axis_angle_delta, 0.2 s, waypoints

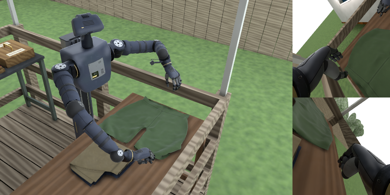R 715 -182 68, 44 31 -84, 18 89 42, 0, tips 21 44 80, 17 48 125, 6 44 75, -10 40 66, -22 38 60. L 516 272 245, 8 -2 -100, -97 25 -9, 50, tips 15 -14 124, 21 -79 125, 4 -80 126, -12 -80 122, -27 -81 109. Base. Camera 1307 -970 1224, -51 63 -59, 77 64 2

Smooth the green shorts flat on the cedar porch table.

right position: 0.3 0.3 0.0; rotation: 0.12 0.29 -0.95 2.4; thumb: 0.0 0.0 0.0; index: -0.1 -0.1 0.0; middle: 0.0 0.0 0.0; ring: 0.0 0.0 0.0; little: 0.0 0.0 0.0
left position: 0.0 0.0 0.0; rotation: 0.09 -0.48 -0.87 0.4; gripper: 5.0; thumb: 0.0 0.0 0.0; index: 0.0 0.1 0.0; middle: 0.0 0.1 0.0; ring: 0.0 0.1 0.0
base: -0.1 0.0 0.0
